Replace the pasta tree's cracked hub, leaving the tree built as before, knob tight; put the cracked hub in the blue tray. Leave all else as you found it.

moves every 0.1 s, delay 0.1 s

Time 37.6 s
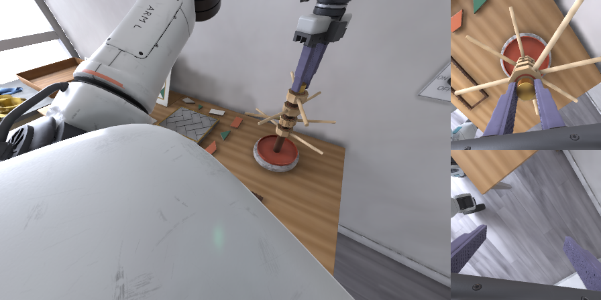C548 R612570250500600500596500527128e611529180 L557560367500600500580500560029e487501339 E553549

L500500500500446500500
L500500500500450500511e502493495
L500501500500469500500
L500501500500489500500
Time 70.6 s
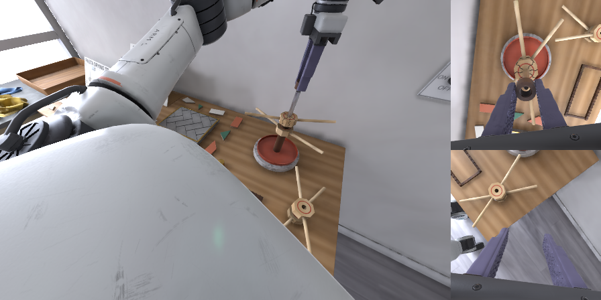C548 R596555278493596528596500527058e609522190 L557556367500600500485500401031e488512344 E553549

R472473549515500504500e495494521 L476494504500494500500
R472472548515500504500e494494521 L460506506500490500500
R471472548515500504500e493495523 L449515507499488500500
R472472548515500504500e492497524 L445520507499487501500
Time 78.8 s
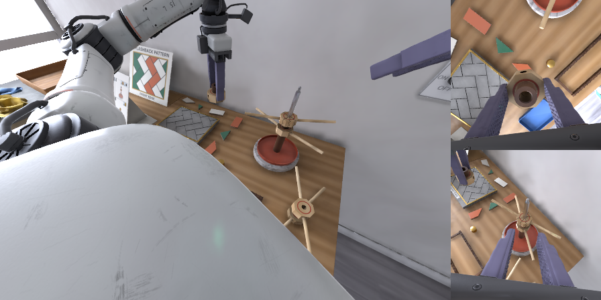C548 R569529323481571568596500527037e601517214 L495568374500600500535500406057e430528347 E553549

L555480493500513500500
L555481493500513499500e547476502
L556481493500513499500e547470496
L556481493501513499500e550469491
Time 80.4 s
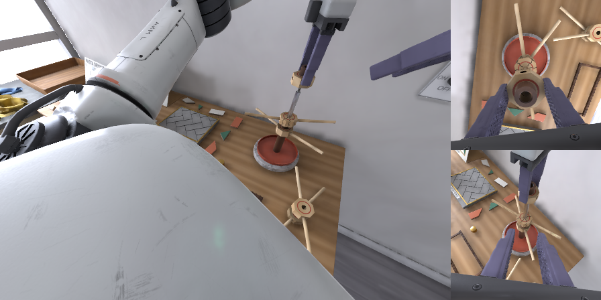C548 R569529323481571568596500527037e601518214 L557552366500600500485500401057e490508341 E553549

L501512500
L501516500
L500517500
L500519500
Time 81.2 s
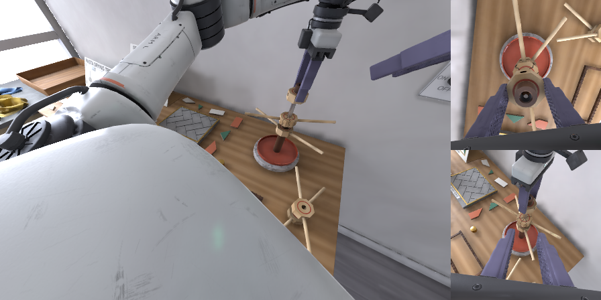C548 R569529323481571568596500527037e601518214 L557567367500600500485500401057e487515345 E553549

L500532500499500499500
L500524499
L500515500500500500515
L500507500
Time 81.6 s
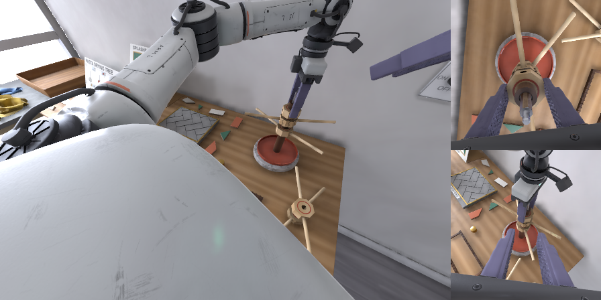C548 R569529323481571568596500527037e601518214 L557581366500600500485500401057e485521347 E553549

hold
hold
hold
hold
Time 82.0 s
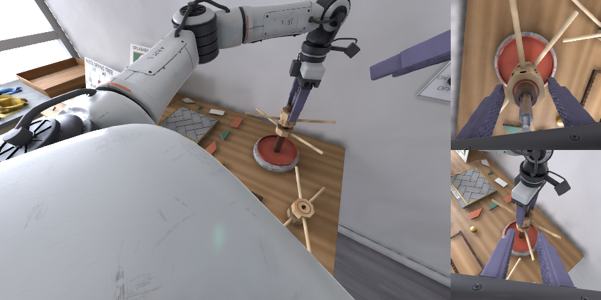C548 R569529323481571568596500527037e601518214 L557583367500600500485500401072e485522348 E553549

L500501500
L500506500
L499512500
L499514500
L499511500500500500488
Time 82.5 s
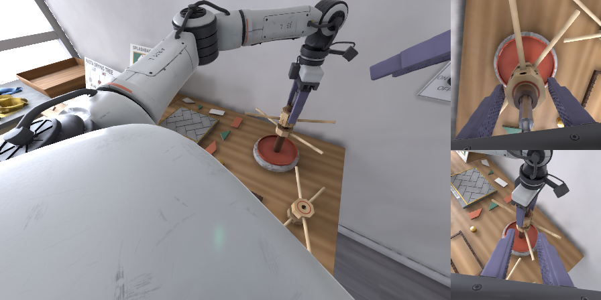C548 R569529323481571568596500527037e601518214 L557585367500600500485500401072e485523348 E553549

L499507500
L500504500
hold
hold
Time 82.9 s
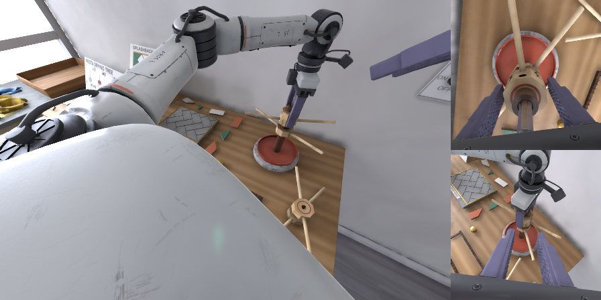C548 R569529323481571568596500527037e601518214 L557589367500600500485500401066e484524348 E553549

L500500500500500500460
L500500500500500500460
L500500500500500500490
L500500500500500500490
L500500500500500500490
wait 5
L499487500
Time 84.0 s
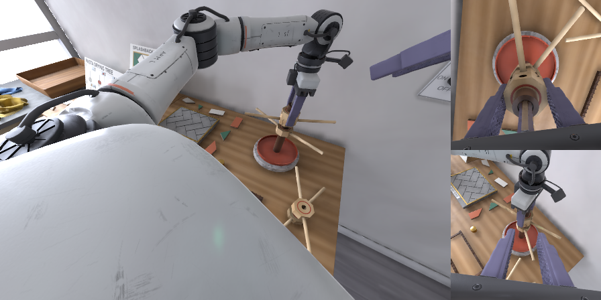C548 R569529323481571568596500527037e601518214 L557589367500600500485500401057e484525348 E553549

L499473500
L500462500e501482495
L500458500e502479493
L500456500
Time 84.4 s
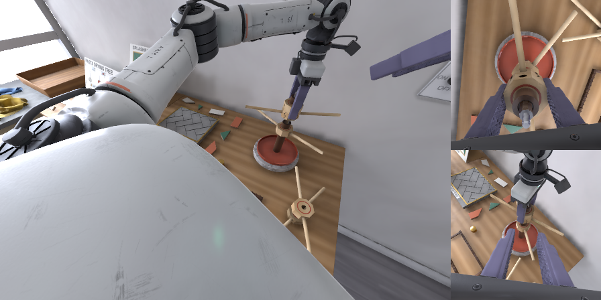C548 R569529323481571568596500527037e601518214 L557581367500600500485500401057e485520347 E553549

L499457500
L499460500
L499465500500502500500
L499477500500513500500
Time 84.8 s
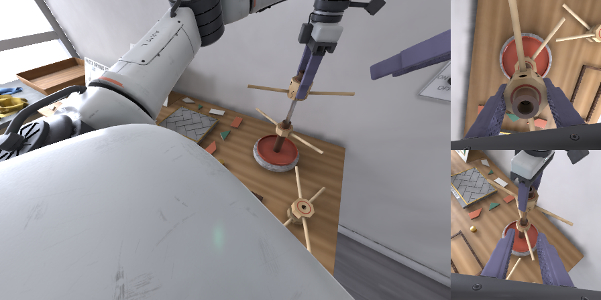C548 R569529323481571568596500527037e601517214 L557560367500600500485500401057e488512344 E553549

L501489500501527500500
L501495500501537500500
L500495500500543500500
L500495500500545500500
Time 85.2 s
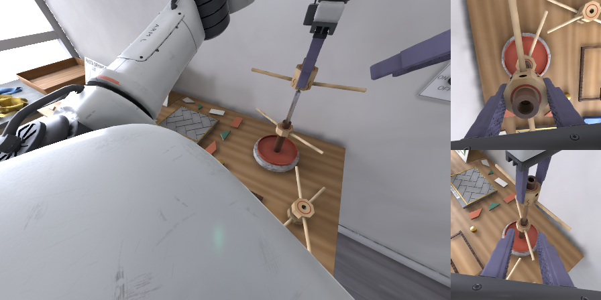C548 R569529323481571568596500527037e601517214 L557554367500600500450500413057e489509342 E553549

R500501501 L500495500500544500500
R498508508 L500495500500537500500
R496516516501500500500 L500496500500527500500
R493525525 L500498500500515500500
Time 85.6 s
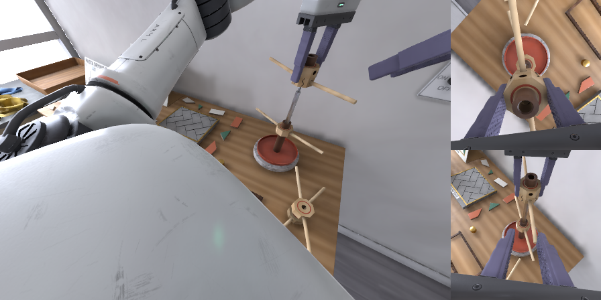C548 R569530324481571568596500527037e601518215 L557551367500600500408500460057e490509342 E553549

R492531530
R493529528
R494523522
R495518517
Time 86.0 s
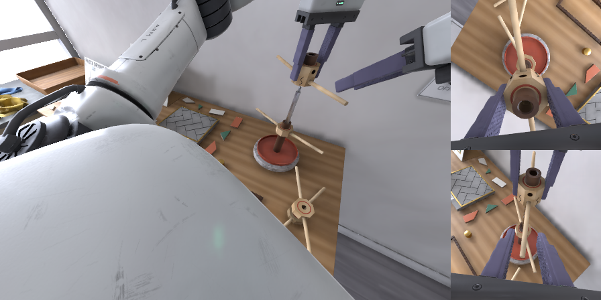C548 R566542336481571568596500527037e597524223 L557551367500600500404500473057e490509341 E553549

R496516516 L500500500
R496515514e494503509
R497513512
R498506507
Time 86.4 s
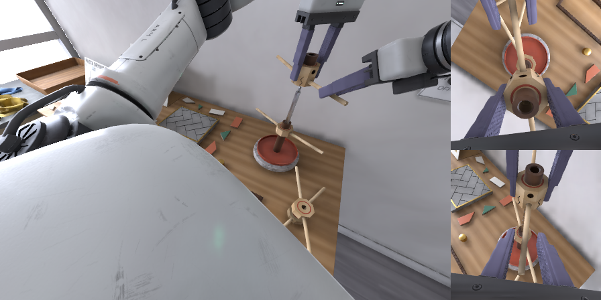C548 R564550343481571568596500527037e594527228 L557551367500600500404500472057e490509342 E553549

hold
hold
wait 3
R499500499499500500463
hold
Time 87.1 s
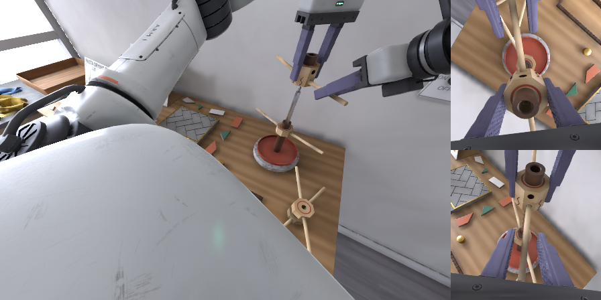C548 R563552345481570568596500527037e593527229 L557551367500600500404500472057e490509342 E553549

R499500500500500500500
hold
hold
hold
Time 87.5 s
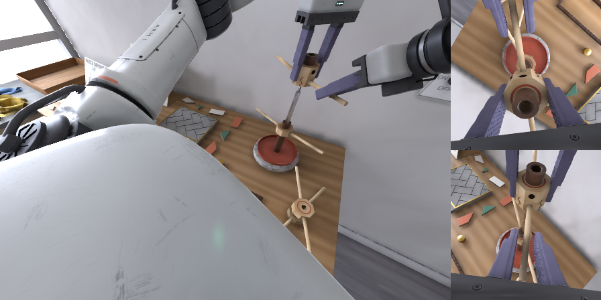C548 R563552345481571568596500527015e593527229 L557551367500600500404500472057e490509342 E553549

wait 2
R501500499
R502500496
R502500492
R503499487
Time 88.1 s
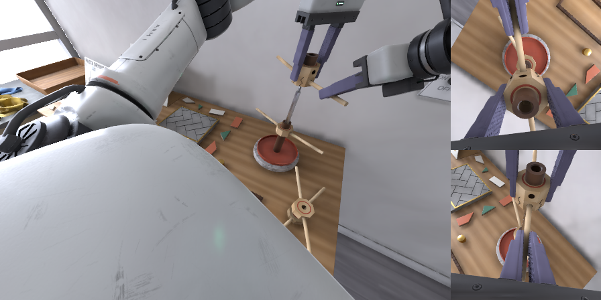C548 R563552344481571568596500527009e593527229 L557551366501600500404500473057e490509342 E553549

R504499485
R504498485
R504496487
R502491493
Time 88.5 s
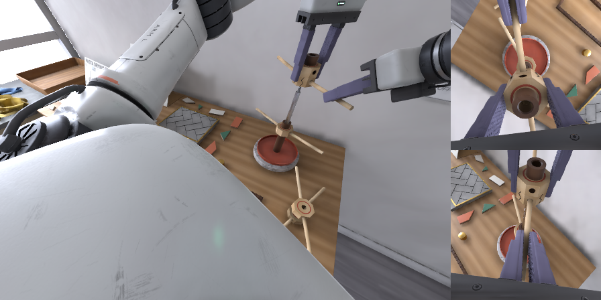C548 R564551339481570568596500527009e597528225 L557551366500600500404500472057e490509342 E553549

R501489496
R500488499
R499489502
R499493503
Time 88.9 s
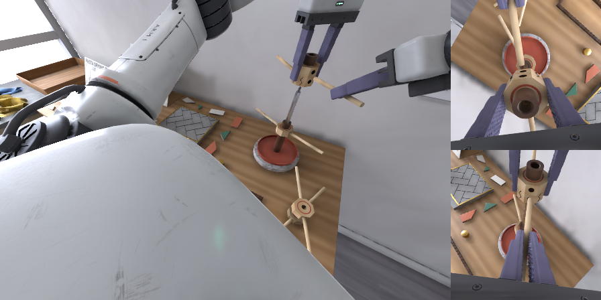C548 R565547337481571568596500527009e597526224 L557551367500600500404500472057e490509342 E553549

R499496504
R499498505
R498500506
R498501507
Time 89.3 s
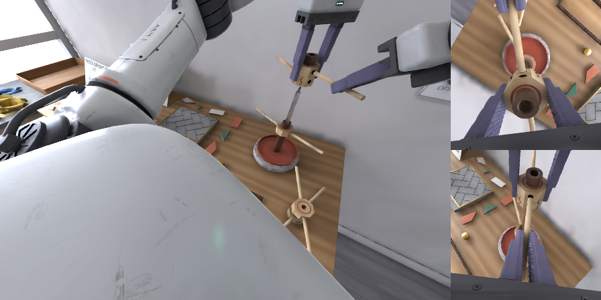C548 R564545339481571568596500527009e595524226 L557551367500600500404500472057e490509342 E553549

R498501508
R498501508
R498500507
R499500507
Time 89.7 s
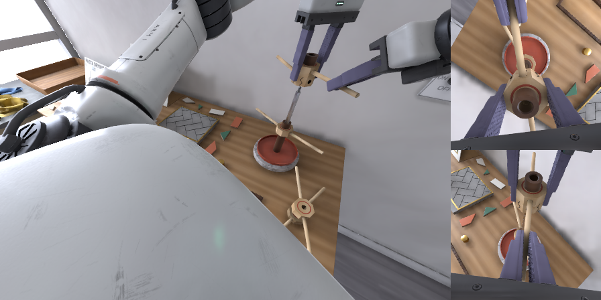C548 R563545342481571568596500527009e593524228 L557551367500600500404500472057e490509342 E553549

R498500507
hold
hold
R500500500501500500500
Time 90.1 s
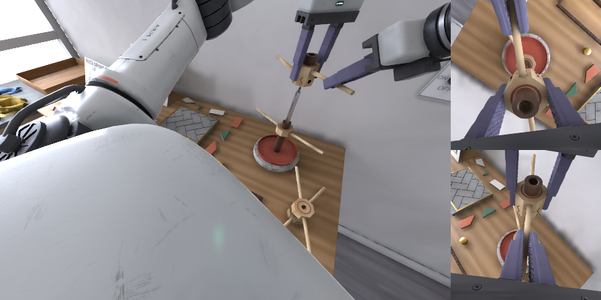C548 R563545345481571568596500527009e591524230 L557551367500600500404500472057e490509342 E553549

hold
hold
R500500500500500500523
hold
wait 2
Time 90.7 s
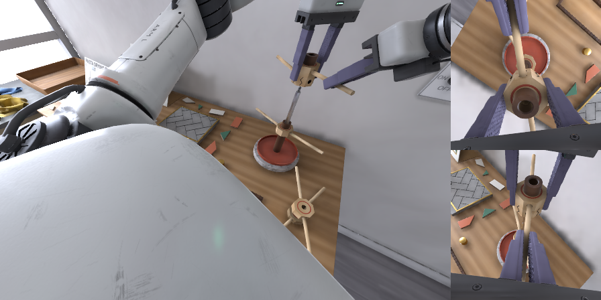C548 R563545345481571568596500527009e592524230 L557551367500600500404500472057e490509342 E553549

hold
hold
R500499499
R502493494
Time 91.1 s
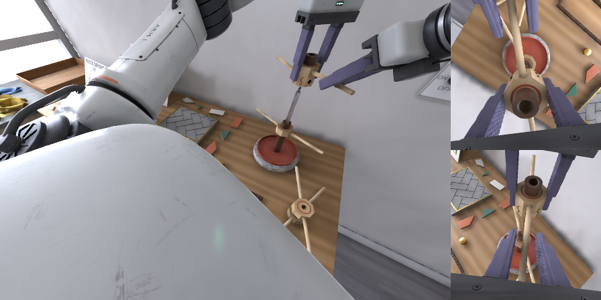C548 R563545345481571568596500527032e592524230 L557551367500600500404500472057e490509342 E553549

R504486487
R505480481e509488484
R505476478 L500499500500498500500
R505480481 L500499500500488500500
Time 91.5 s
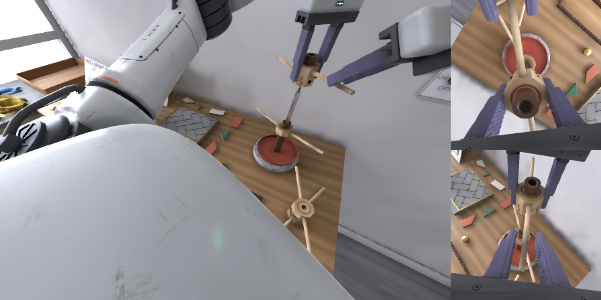C548 R564540340481571568596500527032e594521226 L557551367500600500404500472057e490509342 E553549

R503486486 L500500500500476500500
R502493493 L500500500500465500500
L500499500500459500500
L500499500500457500500
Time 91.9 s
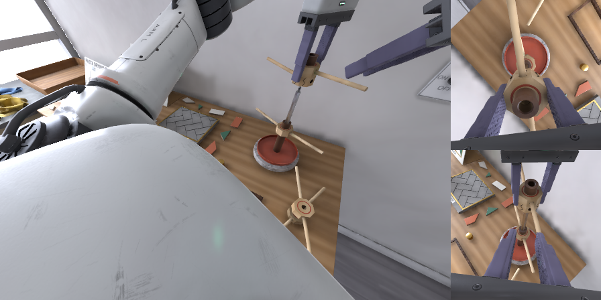C548 R566533333481571568596500527032e596518222 L557551367500600500419500442057e490509342 E553549

L500500500500456500500e500496499
L500500500500456500500
L500499499500456500500
L500500499500456500500
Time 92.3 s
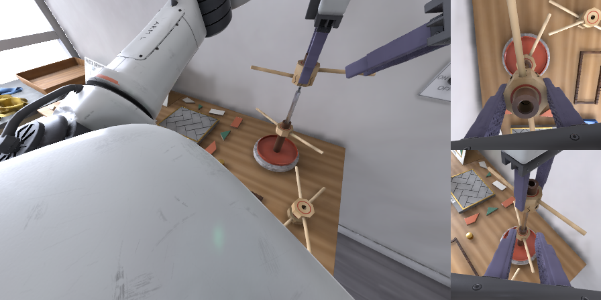C548 R566533333481571568596500527032e596518222 L557551367500600500473500404057e490508341 E553549

L500500500500456500500
L500500500500455500500
L500499500500455500500
L500499500500456500500
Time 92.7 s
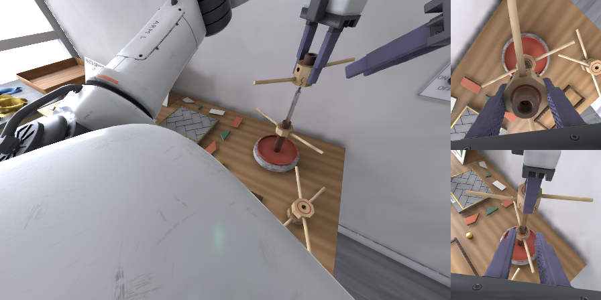C548 R566533334481571568596500527032e596518222 L557551367500600500540500408057e490507341 E553549

L500500500500456500500
L500500500500456500500e499495498
L500499500500456500500
L500499500500456500500
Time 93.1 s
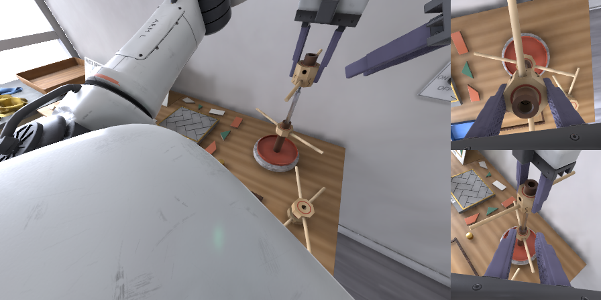C548 R566533334481571568596500527032e596518222 L557551367500600500588500453057e490506340 E553549

R500501500 L500500500500457500500
R499508505 L499500500500464500500
R498516509 L499499500500474500500
R497521513 L500499501500486500500
